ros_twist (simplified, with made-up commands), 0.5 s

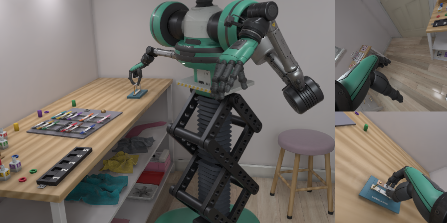R -117 -752 80, 2 -4 -100, 61 -79 4, 9, tips 15 35 124, 24 58 126, 6 59 125, -10 43 56, -22 42 51. L 321 404 333, 0 0 -100, -100 0 0, 96, tips 15 12 123, 21 -106 124, 4 -106 125, -13 -107 122, -28 -104 102. Base. Camera 1012 1027 576, -58 -75 -31, -79 62 -4

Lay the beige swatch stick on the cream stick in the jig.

right_twist: {linear: {x: -0.001, y: -0.003, z: -0.010}, angular: {x: 0.00, y: 0.00, z: 0.00}}
right_gripper: {position: 0.000}
right_thumb: {thumb_x: 0.000, thumb_y: 0.000, thumb_z: 0.000}
right_index: {index_x: 0.000, index_y: 0.000, index_z: 0.000}
right_middle: {middle_x: 0.000, middle_y: 0.000, middle_z: 0.000}
right_ring: {ring_x: 0.000, ring_y: 0.000, ring_z: 0.000}
right_little: {little_x: 0.000, little_y: 0.000, little_z: 0.000}
left_twist: {linear: {x: 0.000, y: 0.000, z: 0.000}, angular: {x: 0.00, y: 0.00, z: 0.00}}
left_gripper: {position: 0.096}
left_thumb: {thumb_x: 0.000, thumb_y: 0.000, thumb_z: 0.000}
left_index: {index_x: 0.000, index_y: 0.000, index_z: 0.000}
left_middle: {middle_x: 0.000, middle_y: 0.000, middle_z: 0.000}
left_ring: {ring_x: 0.000, ring_y: 0.000, ring_z: 0.000}
left_little: {little_x: 0.000, little_y: 0.000, little_z: 0.000}
cmd_vel: {linear: {x: 0.000, y: 0.000}, angular: {z: 0.000}}
